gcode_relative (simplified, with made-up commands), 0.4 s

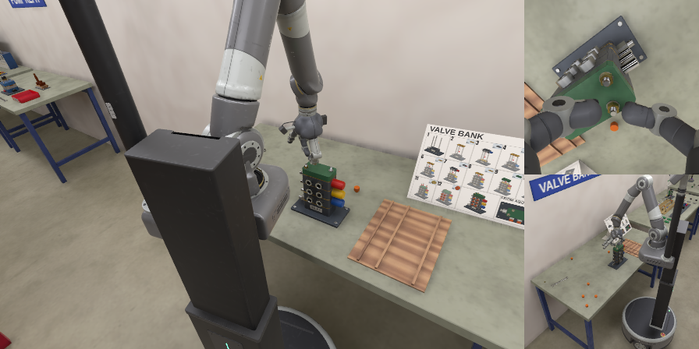R 435 -59 236, 0 0 -100, 78 63 0, 18, tips 0 -21 158, 30 125 157, 0 20 160, -30 119 162. Base. Camera -457 -360 860, 71 40 -59, 41 -90 -12

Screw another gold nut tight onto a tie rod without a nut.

G91 G1 X-12.8 Y9.2 Z-11.5 A-0.1 B-0.1 C10.1 S17.4
